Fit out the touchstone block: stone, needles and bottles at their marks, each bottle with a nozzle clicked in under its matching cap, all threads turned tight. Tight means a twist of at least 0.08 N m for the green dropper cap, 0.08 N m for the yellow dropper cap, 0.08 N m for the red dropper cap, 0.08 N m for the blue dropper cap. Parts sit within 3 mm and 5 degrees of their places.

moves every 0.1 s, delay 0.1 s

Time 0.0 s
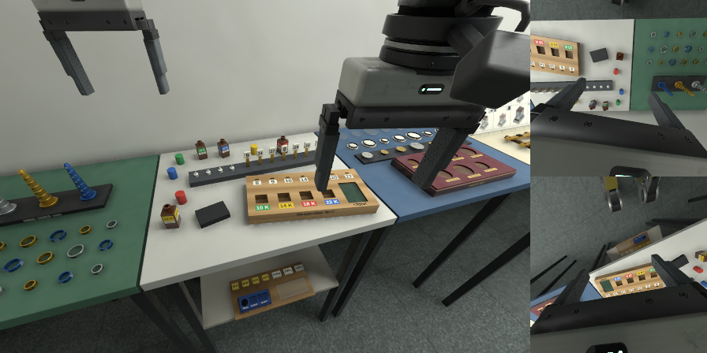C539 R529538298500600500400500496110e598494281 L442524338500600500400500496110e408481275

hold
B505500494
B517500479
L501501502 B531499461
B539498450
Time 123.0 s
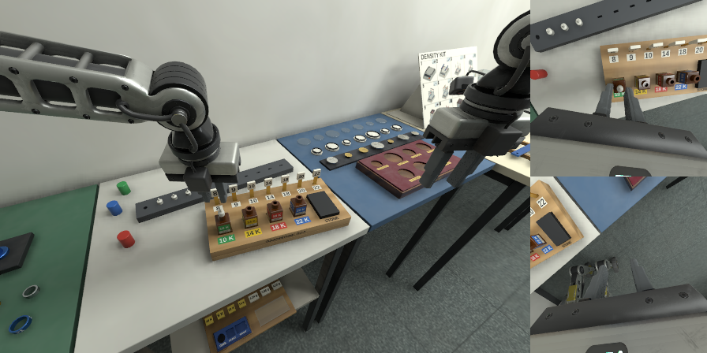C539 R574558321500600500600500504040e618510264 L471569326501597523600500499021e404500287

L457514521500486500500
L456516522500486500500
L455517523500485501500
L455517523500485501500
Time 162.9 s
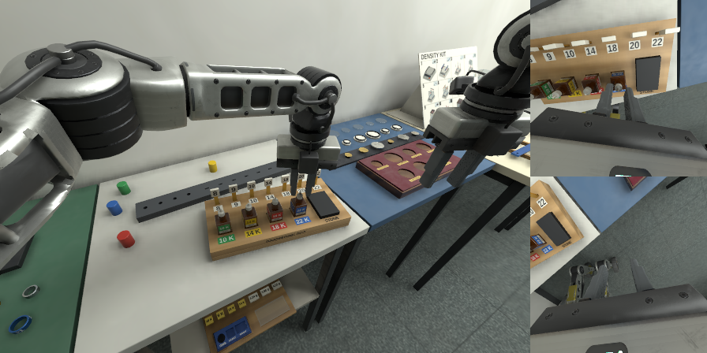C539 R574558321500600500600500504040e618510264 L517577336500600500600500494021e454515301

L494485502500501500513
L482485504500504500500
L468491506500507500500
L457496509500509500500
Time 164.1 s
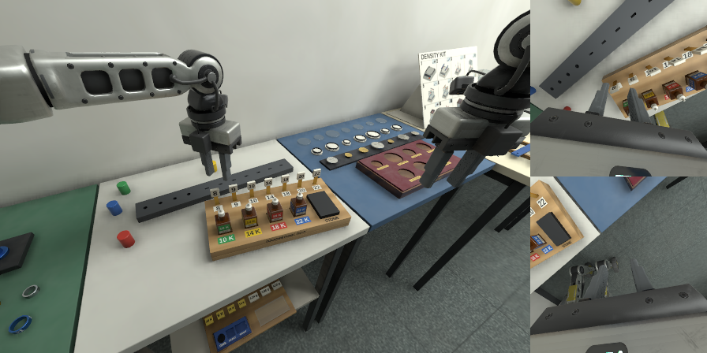C539 R574558321500600500600500504040e618510264 L465573347500600500590500457034e414513296

L451502510500510500500
L451502511500510500500
L450502511500511500500
L450502511500511500500
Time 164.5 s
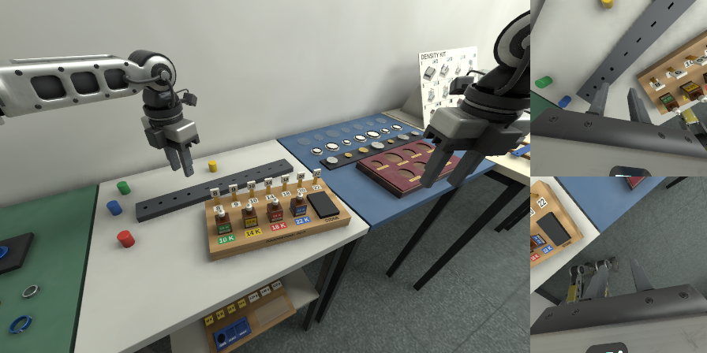C539 R574558321500600500600500504040e618510264 L443574352501600500582500443034e404515291

L450502510500510501500
L451502510500510501500
L451502511500511500500
L451502511500511500500
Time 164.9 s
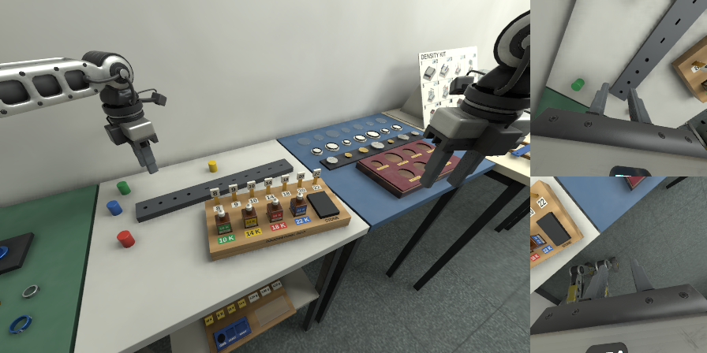C539 R574558321500600500600500504040e618510264 L421575356500600500572500431034e398518288

L451503510501510500500
L458508509501509500500
L466515508500508501500
L476522506500506501500
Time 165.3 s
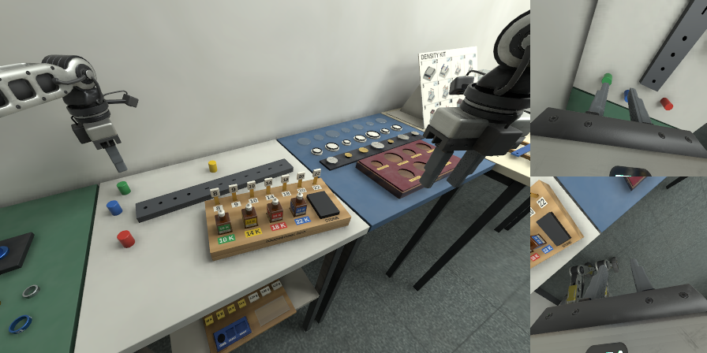C539 R574558321500600500600500504040e618510264 L402578360500600500562500422034e398522288

L485526503
L493524502500501500500
L498519501
L500510500
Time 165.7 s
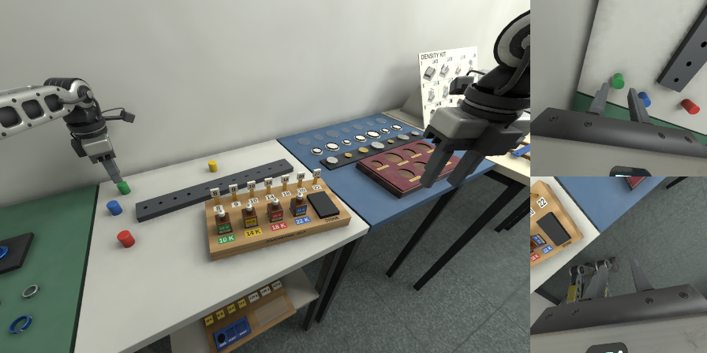C539 R574558321500600500600500504040e618510264 L398589361501600500560499420034e399527290

L500503500
hold
hold
hold
L500507500
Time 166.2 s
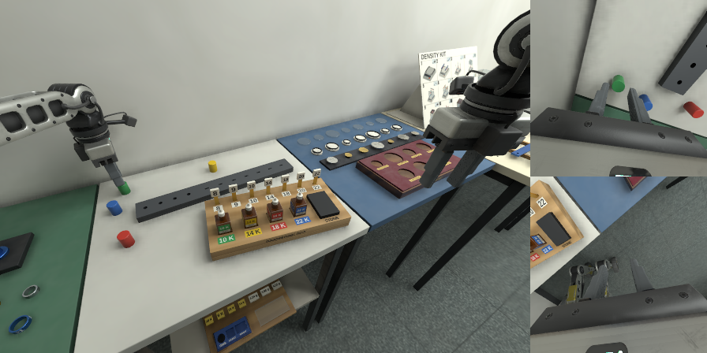C539 R574558321500600500600500504040e618510264 L398589361500600500560500420034e399527290

L500514501
L500517501
L500514501
L500508500
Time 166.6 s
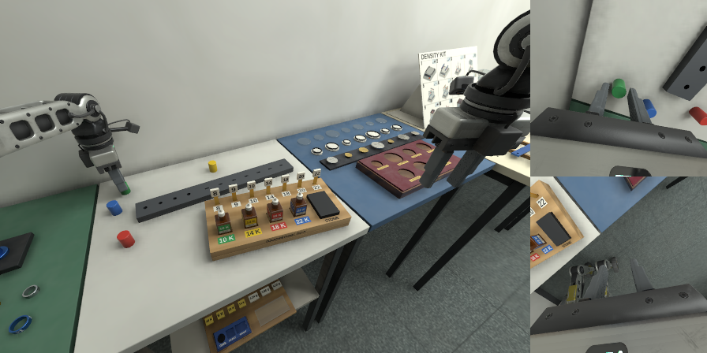C539 R574558321500600500600500504040e618510264 L398596362500600500560500420034e400530290

hold
hold
L500500500
L500500500500500500487
hold
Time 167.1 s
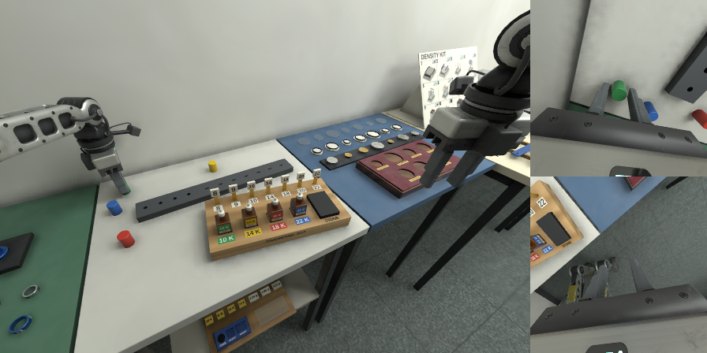C539 R574558321500600500600500504040e618510264 L398596362500600500560500420025e400531290

hold
hold
L500500500500500500496
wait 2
L501490500e498491499
L502479499500498500500
L508471496500493500500
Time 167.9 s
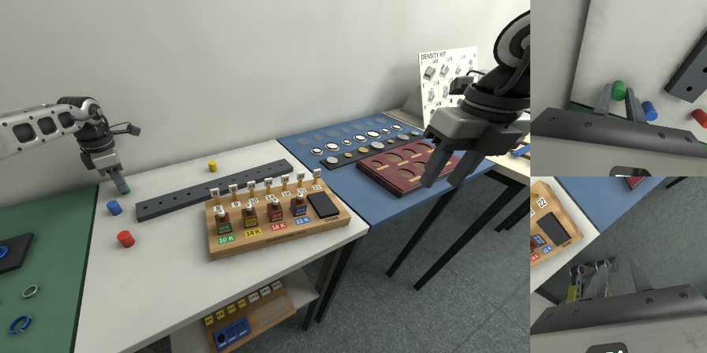C539 R574558321500600500600500504040e618510264 L398593362500600500560500420024e399527290

L515470493500486500500
L525474488500476500500
L534482483500468500500
L540488480500462500500
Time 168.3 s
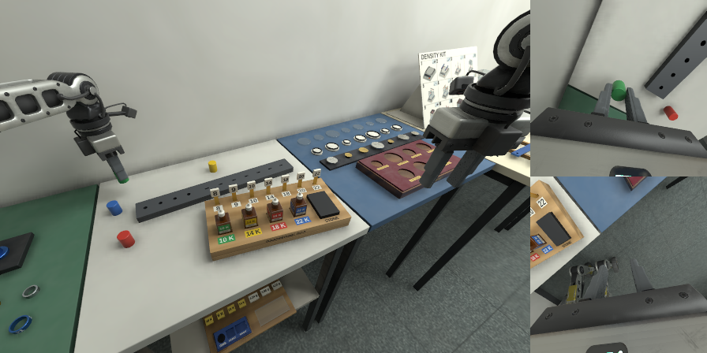C539 R574558321500600500600500504040e618510264 L407582357500600501580500440024e394520286

L542491479500458500500
L544492478499457499500
L544492478499457499500e502488499
L544492478500457499500e505485501
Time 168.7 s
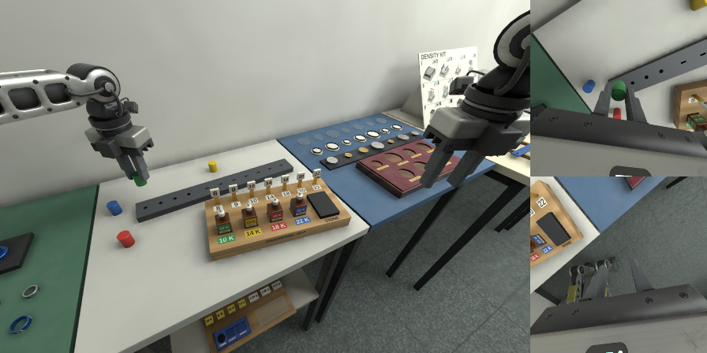C539 R574558321500600500600500504040e618510264 L426578348500600500600500498024e393516284

L544492478500457500500e508488504
L544492478499457500500e510489505
L544492479499457499500
L544492479500457499500
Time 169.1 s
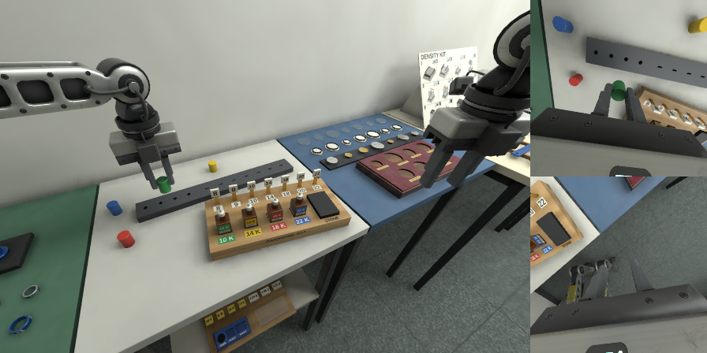C539 R574558321500600500600500504040e618510264 L445574338500600500581500559024e398510286

L544492478500457500500
L544492478500457500500
L543493479500459499500
L536497483500465499500
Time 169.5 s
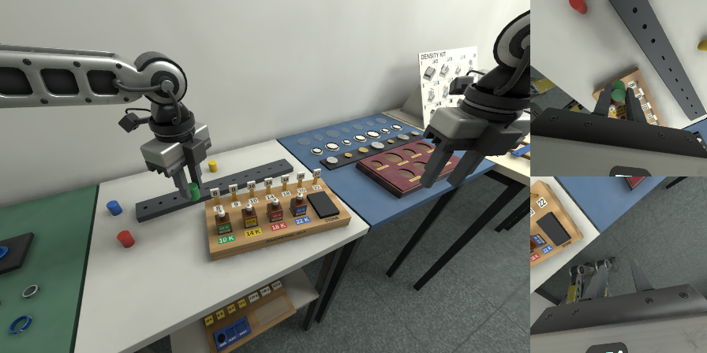C539 R574558321500600500600500504040e618510264 L465571329499600501530500596024e406504290

L527502487500473500500
L516508492499484500500e513496505
L507511497499493499500
L501508500
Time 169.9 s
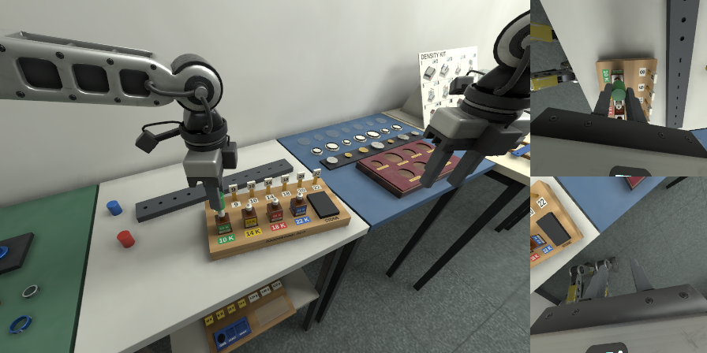C539 R574558321500600500600500504040e618510264 L475572324500600500496500600024e412503292

hold
L500500500501500500500
hold
hold
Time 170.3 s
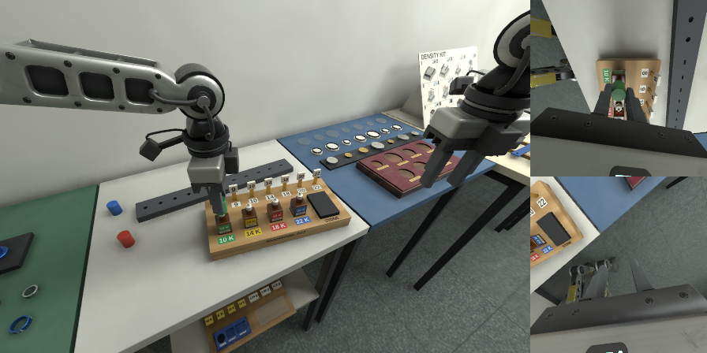C539 R574558321500600500600500504040e618510264 L475574324500600500495500600024e412503292

L499504500
L499507500
L499508500
L500507500
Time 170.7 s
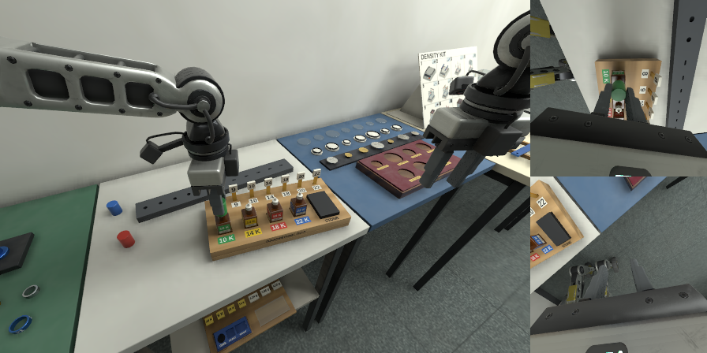C539 R574558321500600500600500504040e618510264 L475576324500600500495500600024e412504292

L500504500
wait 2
L500500500
L500498500
L500497500
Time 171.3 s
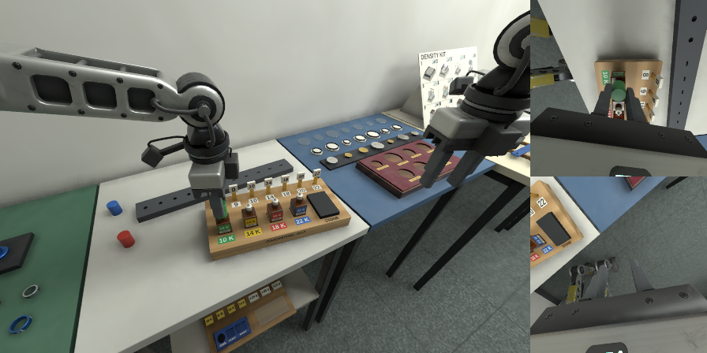C539 R574558321500600500600500504040e618510264 L475576324500600500495500600024e412504293

hold
hold
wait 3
L500501499
L500503499
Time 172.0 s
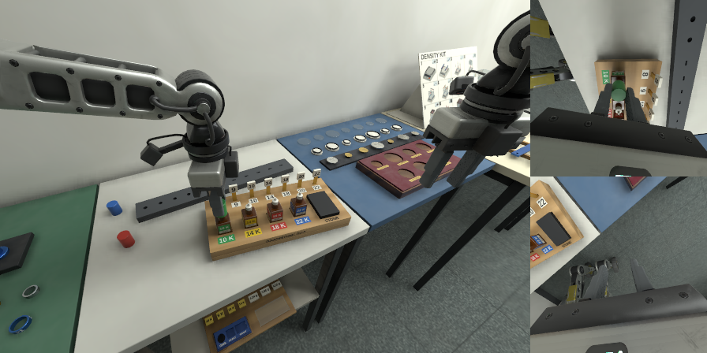C539 R574558321500600500600500504040e618510264 L475576323500600500495500600024e412504292

L500505500
hold
L500503500
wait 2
L500500500
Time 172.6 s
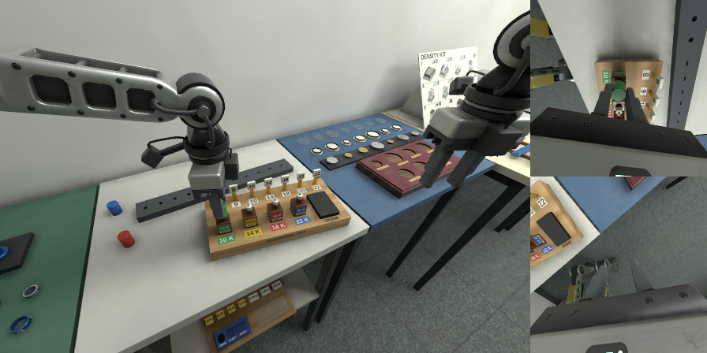C539 R574558321500600500600500504040e618510264 L475577324500600501495499600024e412505293

L500498500
hold
L500498500
hold
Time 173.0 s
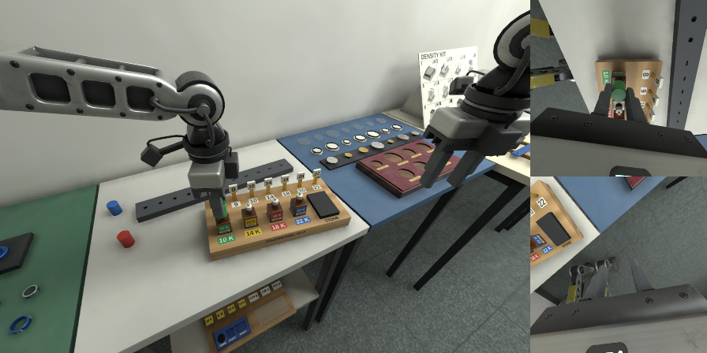C539 R574558321500600500600500504040e618510264 L475576323500600500495500600024e412504292

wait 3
L501501500
L501503500
L500505500
hold
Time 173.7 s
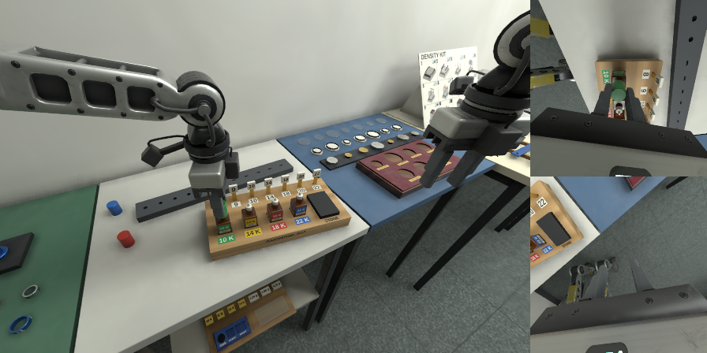C539 R574558321500600500600500504040e618510264 L475577323500600500495500600024e412504293

hold
L500500500
L500498500
hold
L500498500
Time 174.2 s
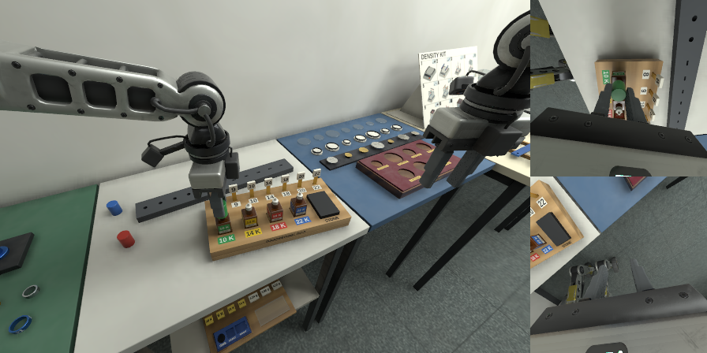C539 R574558321500600500600500504040e618510264 L475576323500600500495500600024e412504293

hold
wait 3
L500501501
L500503501
L500505500
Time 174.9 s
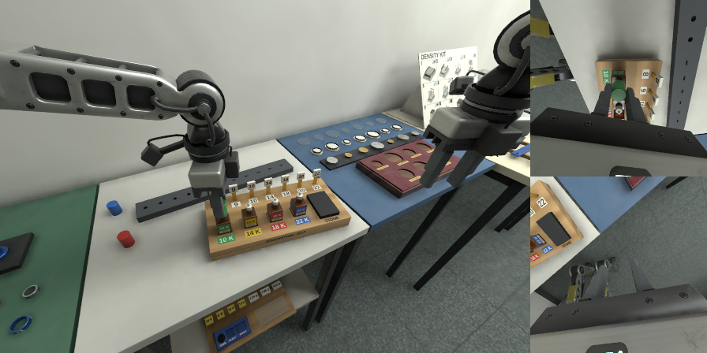C539 R574558321500600500600500504040e618510264 L475576324500600500495500600024e412505293

hold
hold
L500500500
L500498500
L500497500
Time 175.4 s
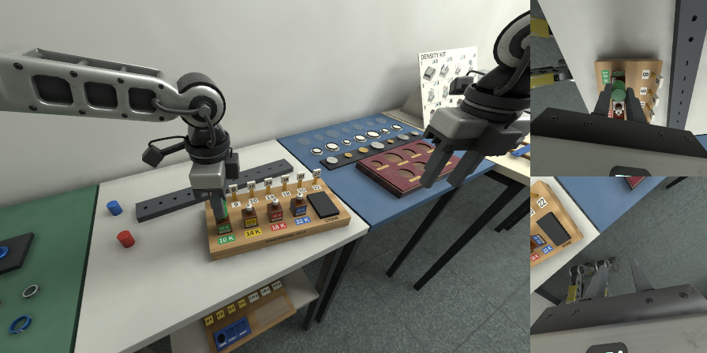C539 R574558321500600500600500504040e618510264 L475576324500600500495500600024e412504293

hold
hold
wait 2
L499500499
L499501499
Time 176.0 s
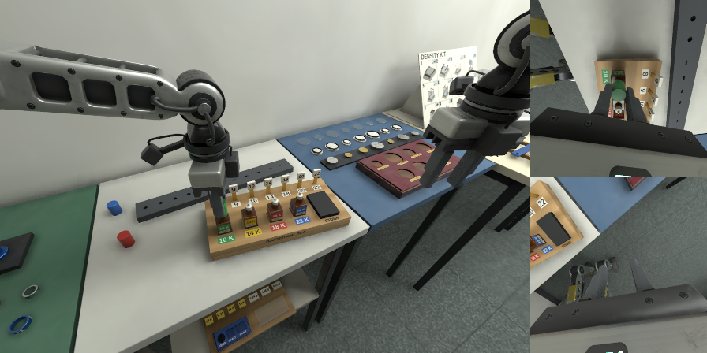C539 R574558321500600500600500504040e618510264 L475576324500600500495500600024e412504292

L500503499
L500505499
L500504500
hold
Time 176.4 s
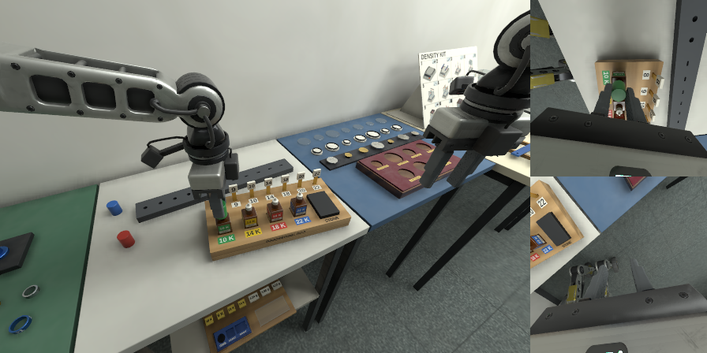C539 R574558321500600500600500504040e618510264 L475577323500600501495499600024e412505293

hold
L500500500
L500498500
hold
L500498500
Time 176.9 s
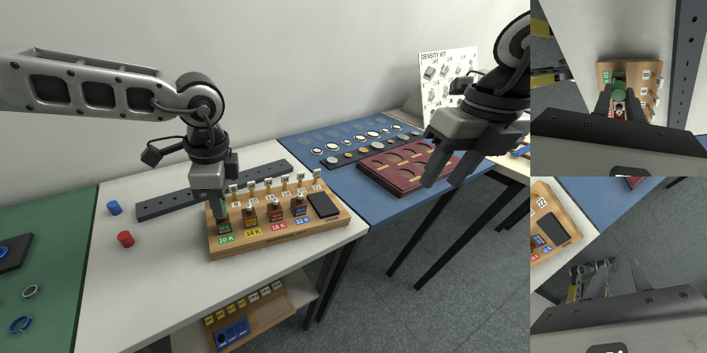C539 R574558321500600500600500504040e618510264 L475576323500600500495500600024e412504292

hold
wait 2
L500500501
hold
L500503501
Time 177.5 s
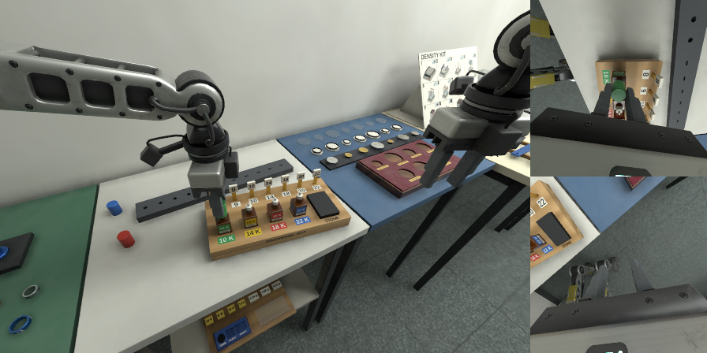C539 R574558321500600500600500504040e618510264 L475576324500600501495500600024e412504292

L500505500
hold
hold
L500500500
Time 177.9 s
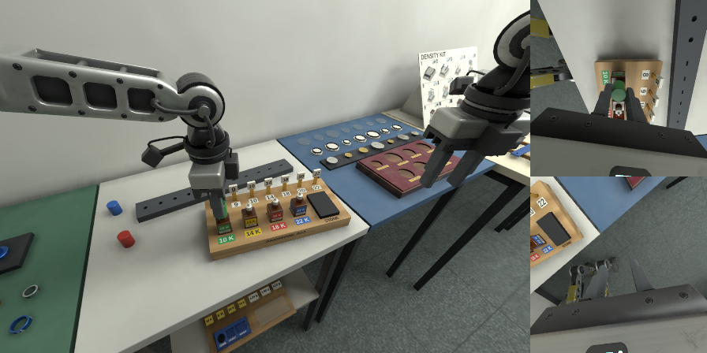C539 R574558321500600500600500504040e618510264 L475577324500600501495499600024e412505293

L500498500
L500497500
hold
hold
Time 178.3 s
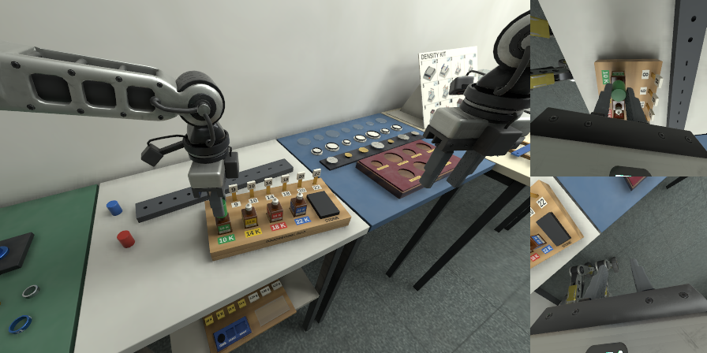C539 R574558321500600500600500504040e618510264 L475576324500600500495500600024e412504293

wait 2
L499500499
L499501499
L499503500
L500505500
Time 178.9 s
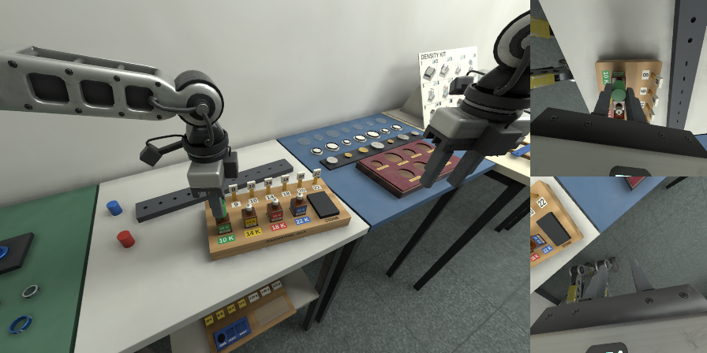C539 R574558321500600500600500504040e618510264 L475576323500600501495499600024e411505292

hold
L500503500
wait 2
L500500500
L500498500
L500497500
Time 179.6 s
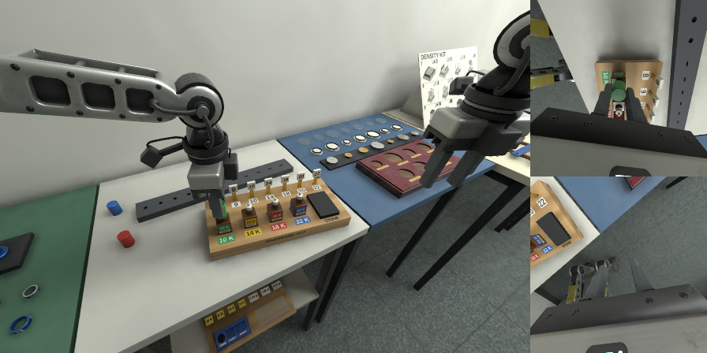C539 R574558321500600500600500504040e618510264 L475577323500600500495500600024e411505292

L500498500
hold
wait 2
L501500500
L502501500
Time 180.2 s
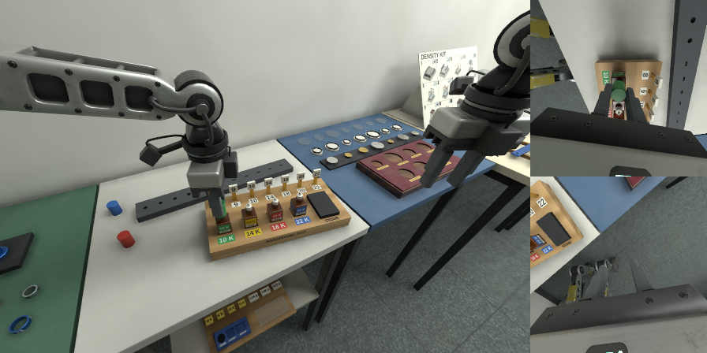C539 R574558321500600500600500504040e618510264 L475576323500600500495500600024e411504292

L502503500
L501504500
L500503500
hold
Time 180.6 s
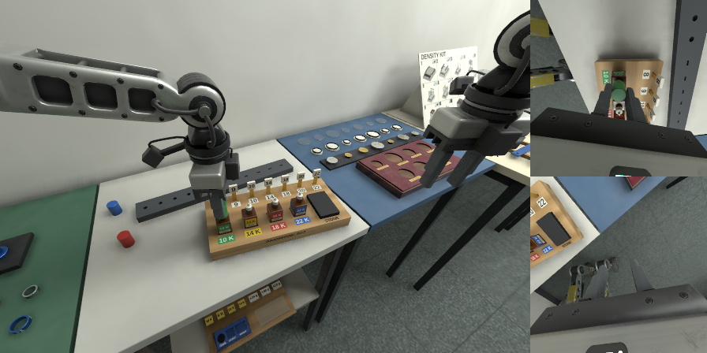C539 R574558321500600500600500504040e618510264 L475577324500600501495499600024e412505293

hold
L500500499
L500498499
L500497500
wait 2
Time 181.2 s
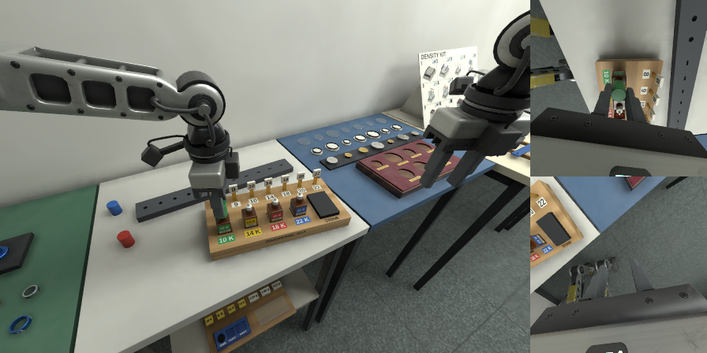C539 R574558321500600500600500504040e618510264 L475576323500600500495500600024e412504293

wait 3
L500501499
L499503499
L499505500
hold
hold
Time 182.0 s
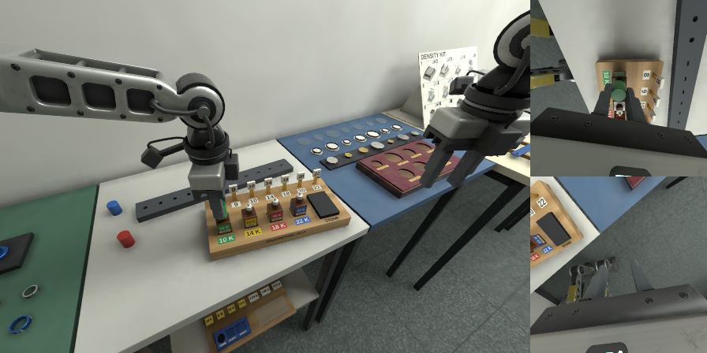C539 R574558321500600500600500504040e618510264 L475577323500600501495499600024e412505293

L500500500
L500498500
hold
L500498500
hold
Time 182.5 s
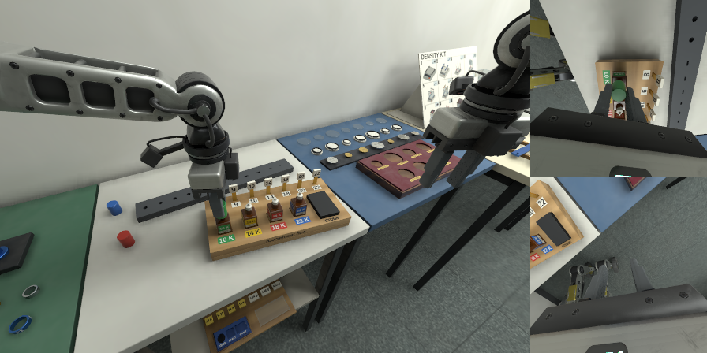C539 R574558321500600500600500504040e618510264 L475576323500600500495500600024e411505292

hold
hold
L500500501
L499501502
L499503502
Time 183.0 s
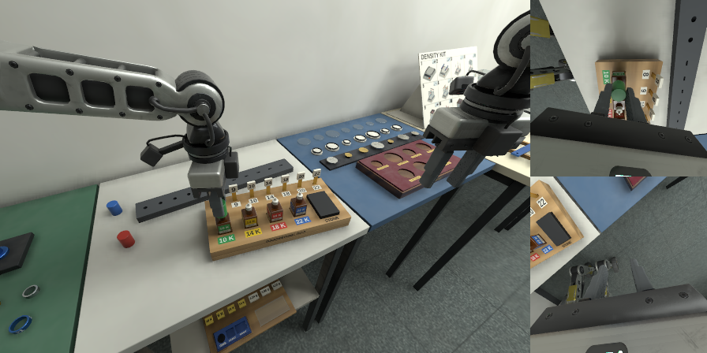C539 R574558321500600500600500504040e618510264 L475576323500600500495500600024e411505293

L499504501
L500503500
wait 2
L500500500
L500498500
L500497500
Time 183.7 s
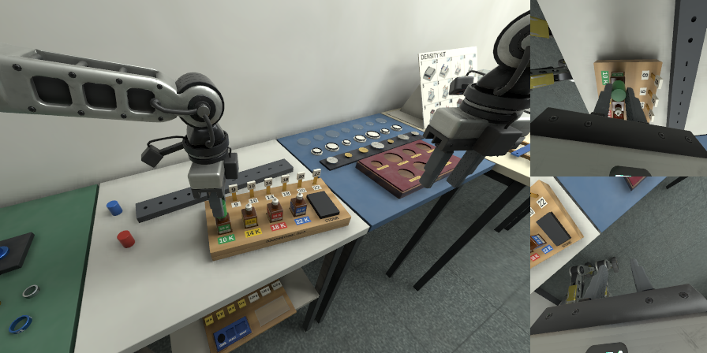C539 R574558321500600500600500504040e618510264 L475577324500600500495500600024e411505293

hold
hold
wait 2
L500500499
L500501498
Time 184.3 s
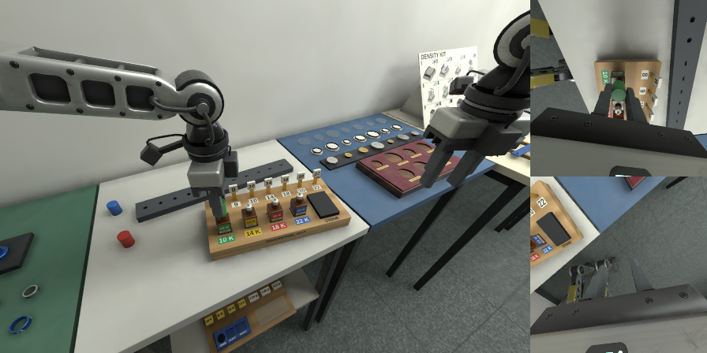C539 R574558321500600500600500504040e618510264 L475576324500600500495500600024e411505292

L500503499
L500505500
hold
hold
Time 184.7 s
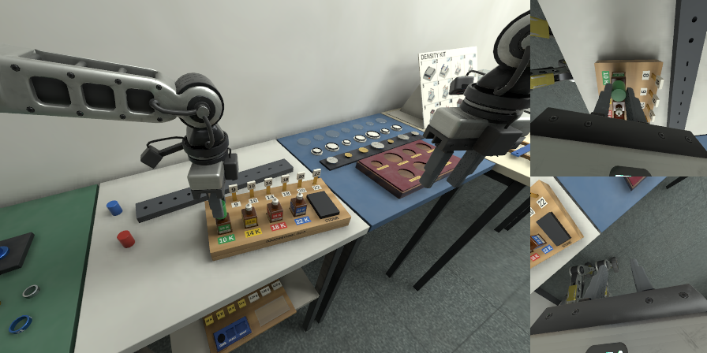C539 R574558321500600500600500504040e618510264 L475577323500600501495499600024e411505293

L500500500
L500498500
hold
L500498500
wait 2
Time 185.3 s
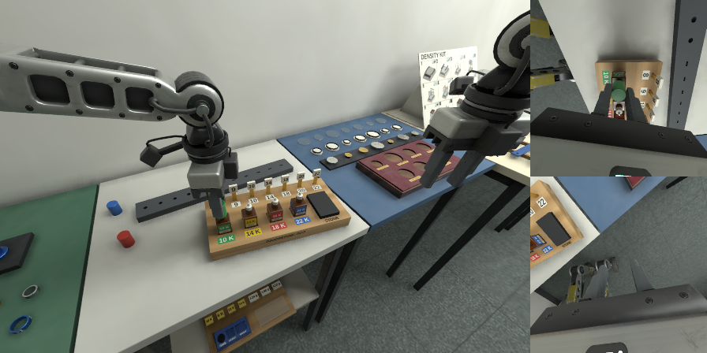C539 R574558321500600500600500504040e618510264 L475576323500600500495500600024e411505292

hold
L501500499
L502501499
L502503500
L501504500
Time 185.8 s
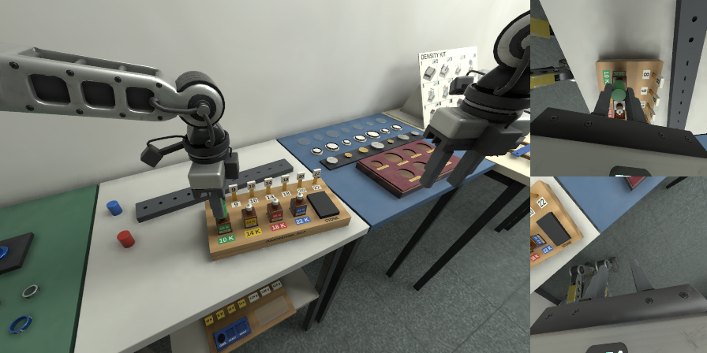C539 R574558321500600500600500504040e618510264 L475576323500600500495500600024e412505293

L500503500
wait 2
L500500500
L500498500
hold
L500498500
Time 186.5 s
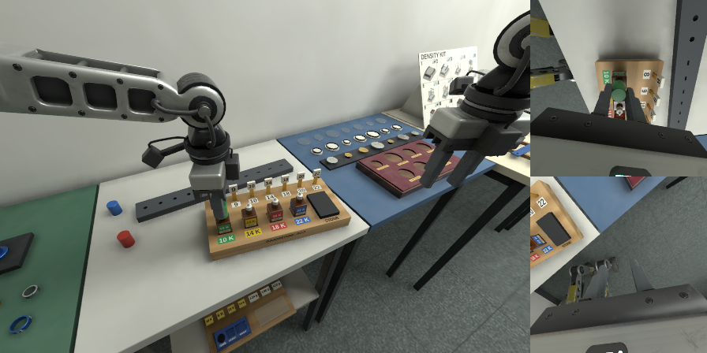C539 R574558321500600500600500504040e618510264 L475576323500600500495500600024e412505293

hold
hold
hold
L500500501
L501501501
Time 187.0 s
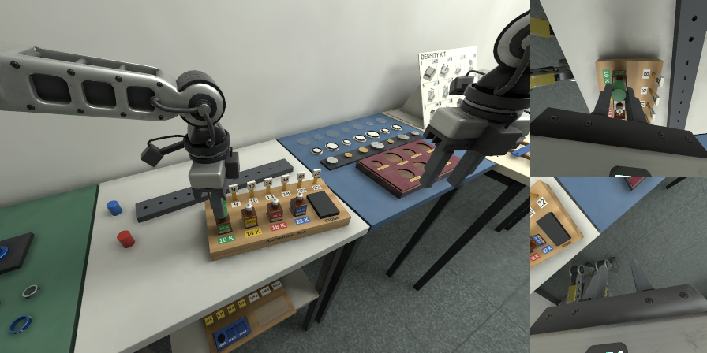C539 R574558321500600500600500504040e618510264 L475576323500600501495499600024e412505293

L501503501
L501504501
L500503500
hold
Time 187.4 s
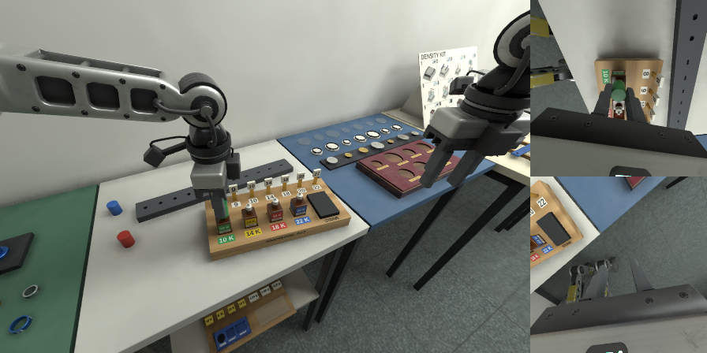C539 R574558321500600500600500504040e618510264 L476577324500600501495499600024e412505293

hold
L500500500
L500498500
L500497500
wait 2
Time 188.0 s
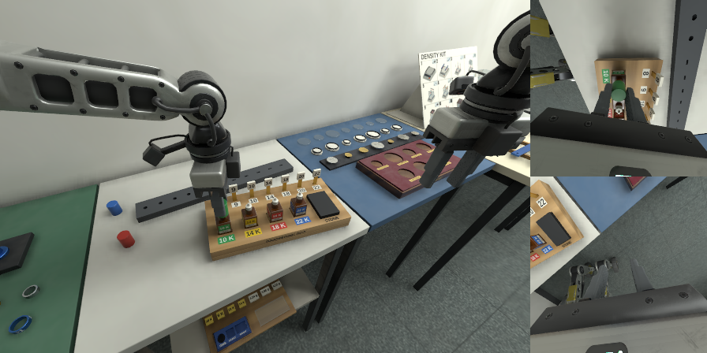C539 R574558321500600500600500504040e618510264 L476576324500600500495500600024e412505293

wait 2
L499500501
L497501501
L498503501
L500505500
L500503500
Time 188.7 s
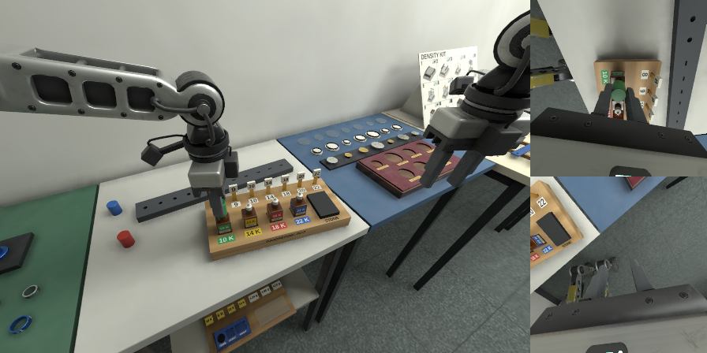C539 R574558321500600500600500504040e618510264 L475577324500600500495500600024e412505293

hold
hold
L500500500
L500498500
L500497500
